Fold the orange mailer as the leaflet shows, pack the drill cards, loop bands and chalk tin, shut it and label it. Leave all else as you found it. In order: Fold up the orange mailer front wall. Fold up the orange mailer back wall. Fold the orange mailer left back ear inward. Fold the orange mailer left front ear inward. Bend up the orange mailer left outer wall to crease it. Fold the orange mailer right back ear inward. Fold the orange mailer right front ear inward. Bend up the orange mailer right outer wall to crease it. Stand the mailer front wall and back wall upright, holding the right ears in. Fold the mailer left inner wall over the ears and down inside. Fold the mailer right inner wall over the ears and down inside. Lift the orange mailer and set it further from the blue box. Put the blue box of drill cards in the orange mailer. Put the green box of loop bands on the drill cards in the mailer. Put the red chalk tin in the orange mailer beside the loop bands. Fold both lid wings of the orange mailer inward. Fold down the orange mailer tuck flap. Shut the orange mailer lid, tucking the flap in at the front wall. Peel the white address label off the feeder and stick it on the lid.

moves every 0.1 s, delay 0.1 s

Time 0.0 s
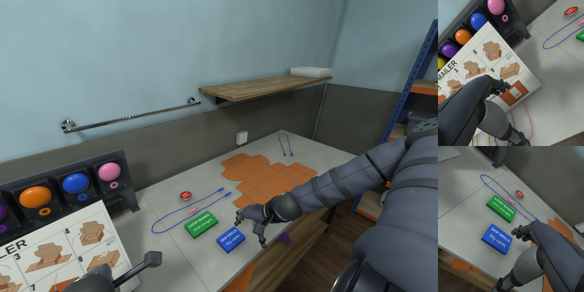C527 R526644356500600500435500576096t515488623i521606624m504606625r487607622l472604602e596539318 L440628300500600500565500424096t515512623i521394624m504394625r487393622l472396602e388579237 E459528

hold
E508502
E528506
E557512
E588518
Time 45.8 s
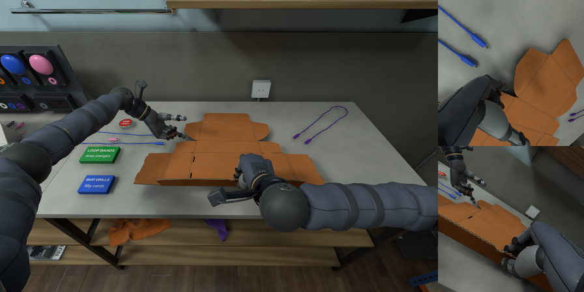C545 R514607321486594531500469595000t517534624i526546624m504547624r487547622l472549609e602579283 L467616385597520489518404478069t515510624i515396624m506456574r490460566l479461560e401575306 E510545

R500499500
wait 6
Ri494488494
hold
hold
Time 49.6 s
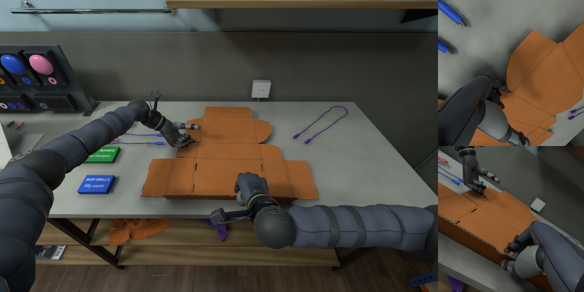C545 R515626321486594531500469595012t515526626i520566629m505540609r490539612l476544605e602588278 L479624382598516488513403478067t515509624i515398625m506456574r490460566l479461560e405581307 E510545

Rt500468496i496525496m500506477r500505462l501498460
Ri497517495l498504474
Rm500502497r499503495l498503491
hold
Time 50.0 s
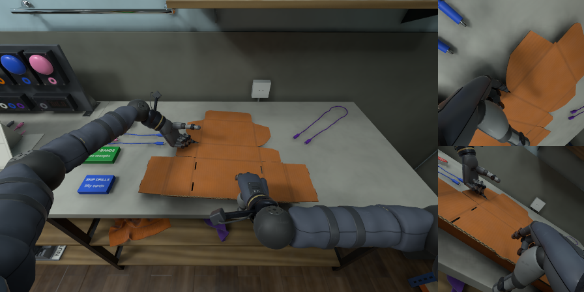C545 R514626321486594531501469595066t515490623i516599626m506542576r491540567l480538561e602588278 L479624382598516489513403478067t515509624i514398624m506456574r490460566l479461560e405581307 E510545

Rr499500499l500500499 Li501502500
Li501503501
Li501504501
Rl500501499 Li501505501
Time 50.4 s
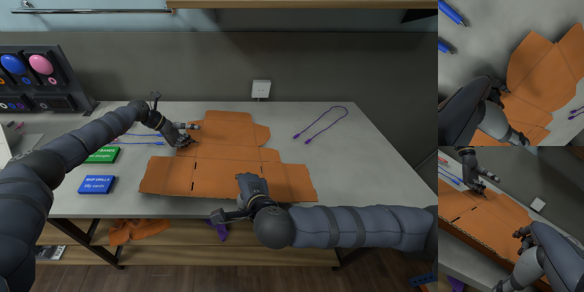C545 R514626321486594531501469595069t515488623i515601625m506544574r490540566l479538561e602588278 L479624382598516489513403478066t515509624i515400625m506456574r490460566l479461560e405581307 E510545

Li501505501
Li500505501
Li500505501
Li500505501
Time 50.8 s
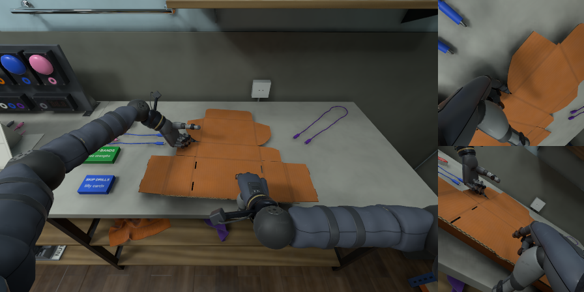C545 R514626321486594531501469595069t515488623i515601625m506544574r490540566l479539560e602588278 L479624382598516489513403478064t515509624i516404626m506456574r490460566l479461560e405581307 E510545

Li500505501
hold
Li500504501
Lm500500501
